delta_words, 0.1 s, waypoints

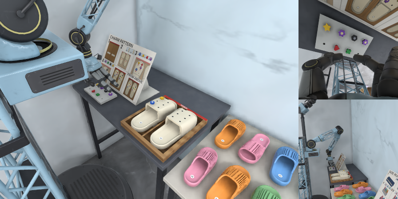R -294 548 839, 13 99 -7, 88 -15 -45, 26, tips 0 -26 158, 30 123 158, 0 24 160, -30 125 157. Camera 1399, 1 61 80, 100 -1 0

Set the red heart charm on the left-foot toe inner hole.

R left 23 down 16 away 17 ccw 14 open 1t500500500i500501499m500500501r500500500
